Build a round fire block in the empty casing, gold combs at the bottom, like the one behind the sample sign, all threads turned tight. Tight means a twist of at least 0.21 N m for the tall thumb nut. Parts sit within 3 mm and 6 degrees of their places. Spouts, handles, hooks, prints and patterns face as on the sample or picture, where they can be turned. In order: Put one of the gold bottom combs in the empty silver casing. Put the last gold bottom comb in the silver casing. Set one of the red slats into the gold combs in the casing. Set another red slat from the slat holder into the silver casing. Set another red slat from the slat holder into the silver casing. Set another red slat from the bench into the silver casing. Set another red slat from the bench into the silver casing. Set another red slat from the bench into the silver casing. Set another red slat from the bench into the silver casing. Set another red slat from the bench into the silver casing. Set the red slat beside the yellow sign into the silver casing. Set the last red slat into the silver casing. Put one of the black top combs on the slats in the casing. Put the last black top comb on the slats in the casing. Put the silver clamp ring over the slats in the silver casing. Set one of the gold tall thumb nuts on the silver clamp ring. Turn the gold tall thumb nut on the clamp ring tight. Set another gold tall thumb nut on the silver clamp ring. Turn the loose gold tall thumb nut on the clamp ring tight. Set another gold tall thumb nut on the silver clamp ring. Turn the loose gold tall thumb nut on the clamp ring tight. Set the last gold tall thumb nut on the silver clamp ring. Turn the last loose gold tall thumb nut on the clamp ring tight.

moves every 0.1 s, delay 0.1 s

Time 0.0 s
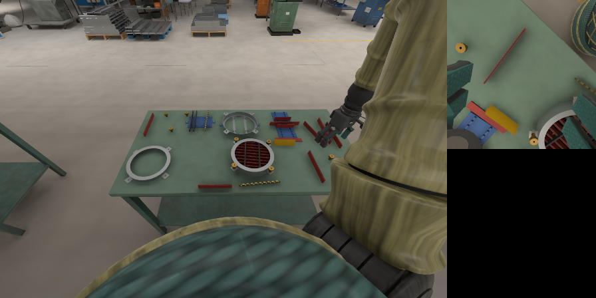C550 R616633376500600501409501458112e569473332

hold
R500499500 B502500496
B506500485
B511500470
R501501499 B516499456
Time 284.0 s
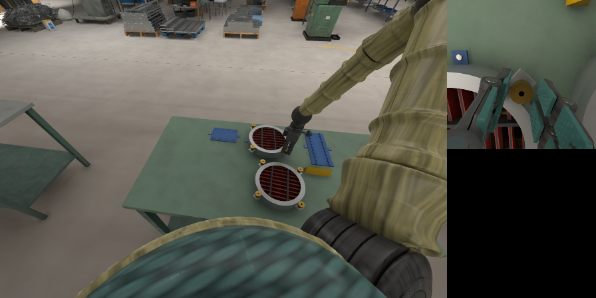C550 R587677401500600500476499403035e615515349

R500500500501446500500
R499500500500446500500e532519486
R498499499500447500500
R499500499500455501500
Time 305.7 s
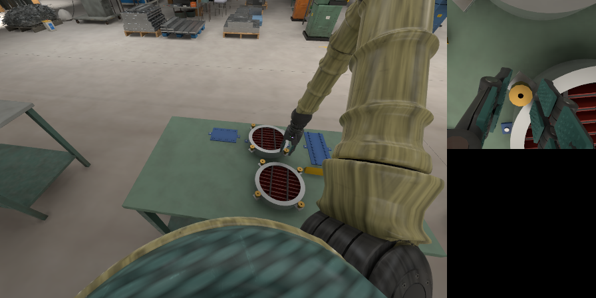C550 R587678401500600500410500544035e580507361

hold
hold
R500500499500501500465
hold
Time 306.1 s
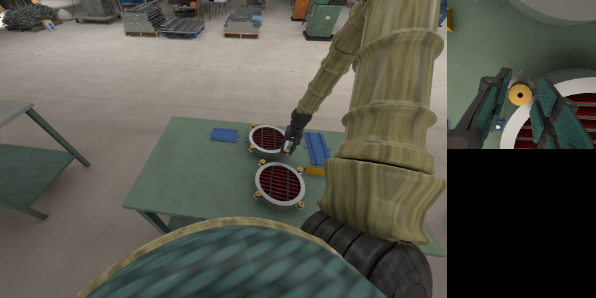C550 R587678401500600500406500535035e583507360

hold
hold
hold
hold
R498499500500512500500
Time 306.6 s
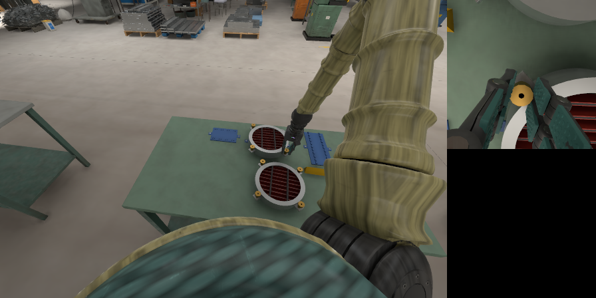C550 R587678401500600500406500535024e583507360

R498499500500526500500
R498499500500537500500
R498499500500545500500
R498499500500548499500
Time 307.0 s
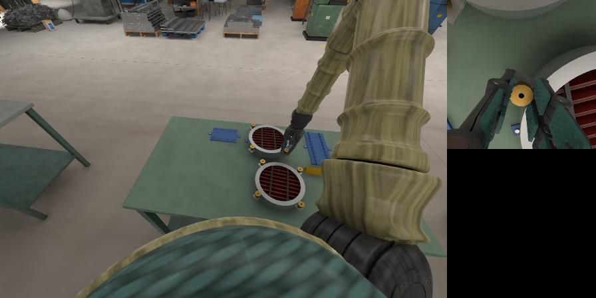C550 R588678401500600500430500571024e579507361

R498499500500549499500e478500506
R498499500500550499500
R498499500500549500500
R498499500500549500500
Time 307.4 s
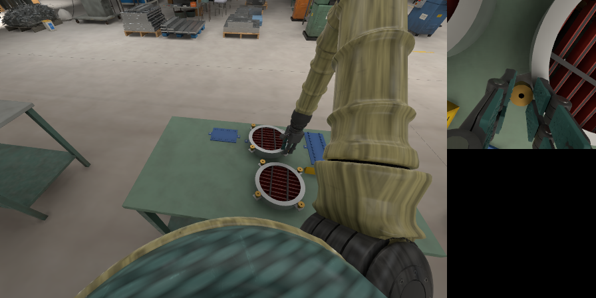C550 R587678401500600500496500600024e570507364

R498499500500550500500
R498499500499549499500
R498499500499549499500
R498499500500549500500
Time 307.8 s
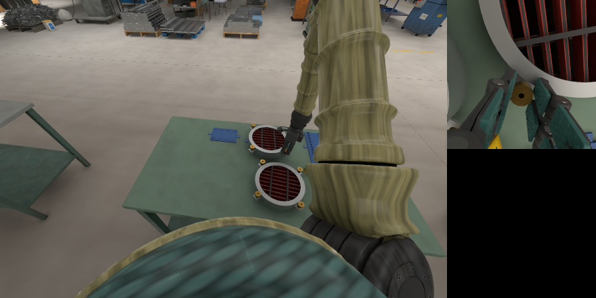C550 R588678401500600499571500570024e555510367

R498499499500548500500
R498499499500542500500
R498499500500535499500
R498499499499528499500
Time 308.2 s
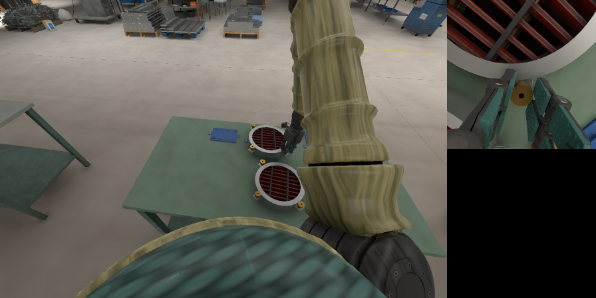C550 R587678401500600500598500521024e546512368

R498499500500523500500
R498499499500518500500
R498499499500515500500
R498499500500513500500
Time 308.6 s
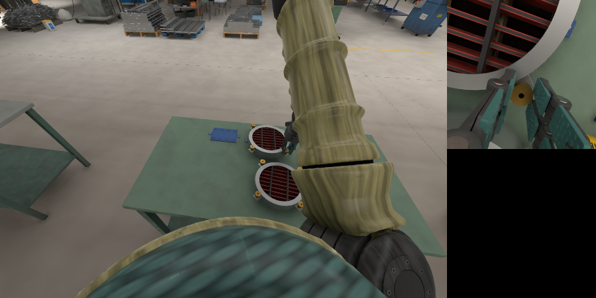C550 R588678401500600500599500489024e539515370

R498499500500513500500
R498499500500513500500
R498499500500513500500
R498499500500513500500
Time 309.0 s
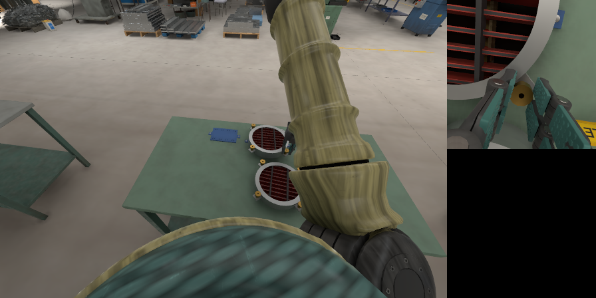C550 R588678401500600500595500468024e534517370

R498499500500513500500
R498499500500513500500
R498499500500513500500
R499499500500500500500
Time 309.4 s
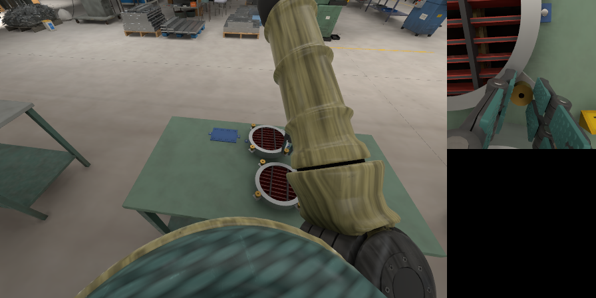C550 R588678401500600500587500451024e531519371

hold
hold
hold
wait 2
R499499500500502500500
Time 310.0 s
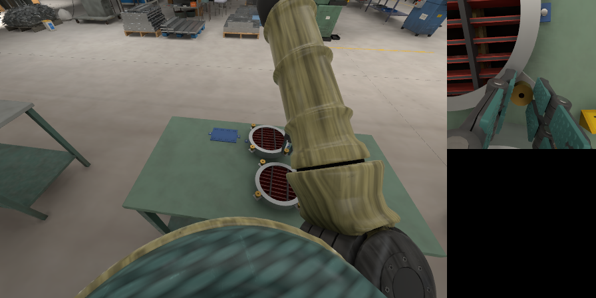C550 R588678401500600500589500455024e532519371

R499499500500504500500
hold
hold
R500499500500502500510
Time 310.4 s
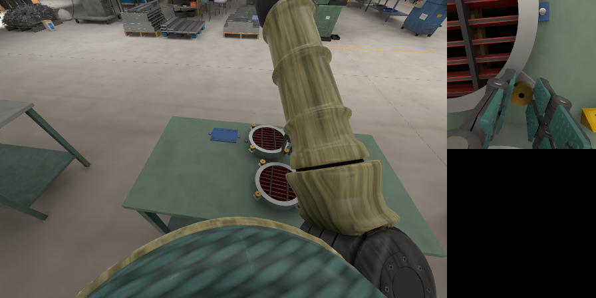C550 R588678401500600500588500452024e531519371

hold
hold
R500500499
R500499499
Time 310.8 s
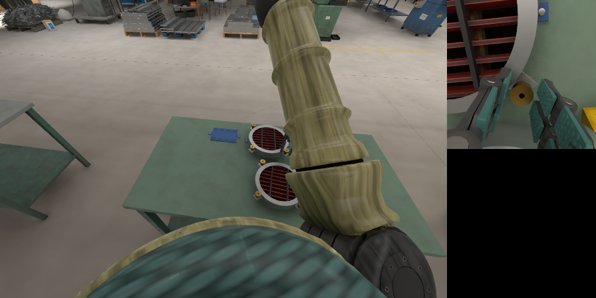C550 R588678401500600500587500451035e531519371

R499493499
R499486500501498500508
R500478499501492500500
R500472499500485500500
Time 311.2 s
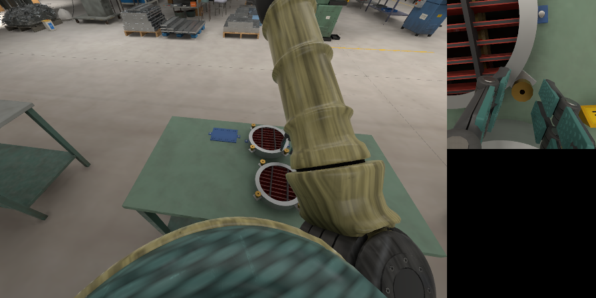C550 R588674401500600500588500453043e531517369

R500466499500481500500
R499464500500479500500
R499471500500483500500
R499481500500489500500
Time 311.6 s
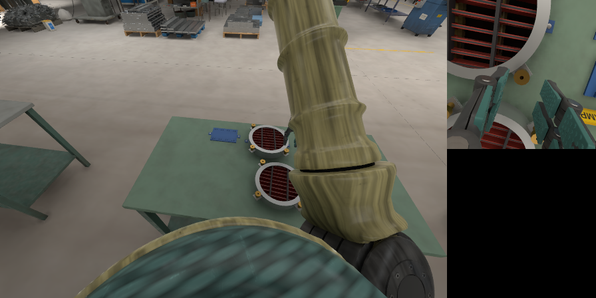C550 R588658401500600501599500483043e530503361

R500492500500495500500
R500497500
hold
hold
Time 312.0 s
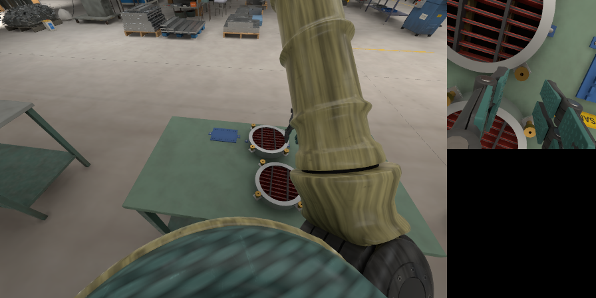C550 R588656400500600501599500487043e530501360

B499500496
B498500484
B496500468
R503500499 B494500453
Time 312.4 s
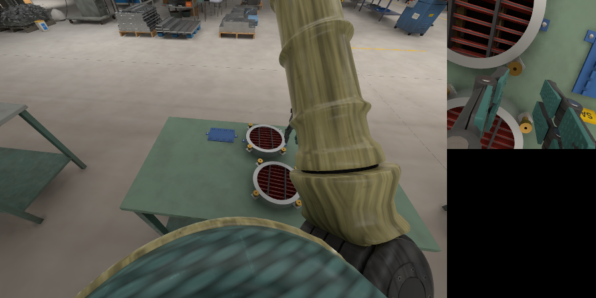C550 R588656400500600501599500487043e531501360

R503500498 B493500442
R502499498 B492501435
B491501433
B492501437
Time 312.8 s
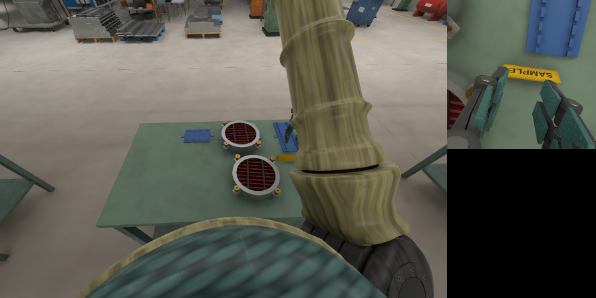C550 R588656400500600501599500487043e526501361

B493500446
R498500500 B494500457
B496500471
R498499500 B498500486
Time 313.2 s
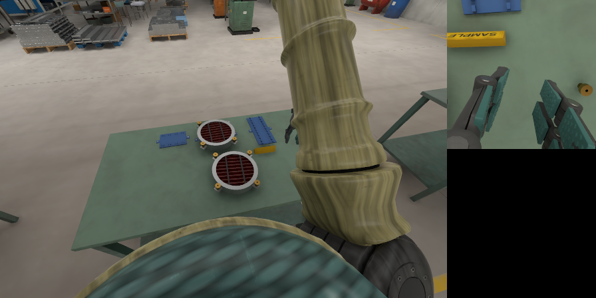C550 R588656400499600501599501487043e531501360

R497499501 B500500489
R497500501 B503500477
R500500500 B505500460
R503500499 B507500446
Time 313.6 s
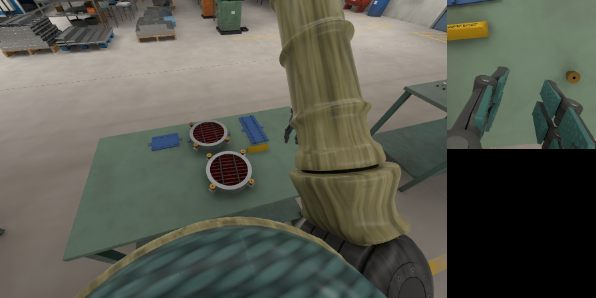C550 R588656401500600501599500487043e531501360

B508500438
R501500499 B508500434
B508500434
B507500439
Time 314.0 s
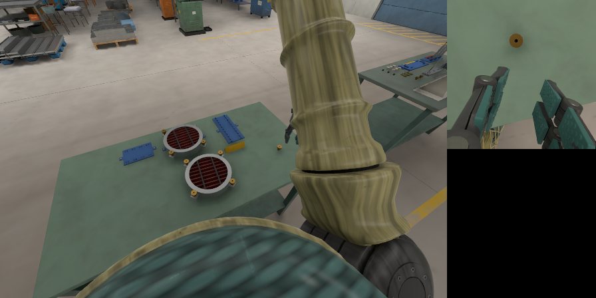C550 R588657400500600501599500487043e527501360

B506500450
B504500464
R497499500 B502500480
hold
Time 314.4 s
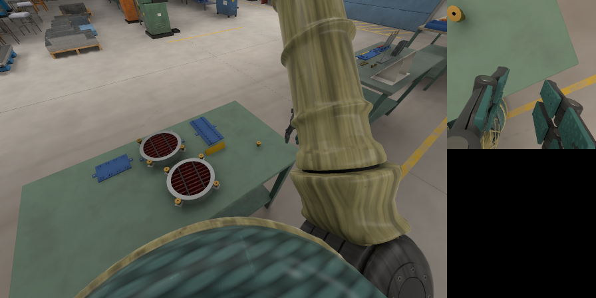C550 R588657400499600501599501487043e531501360

R497499500
hold
hold
hold
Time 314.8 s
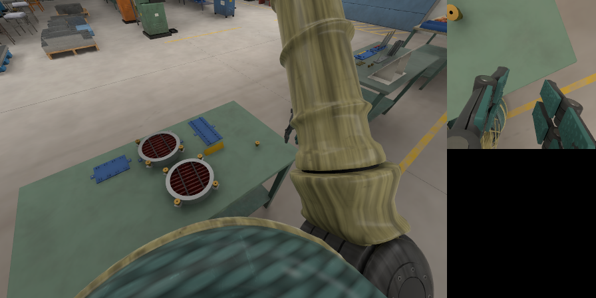C550 R588657401500600501599500487043e531501360

hold
hold
R492502504500495500500
R484506509500489500506
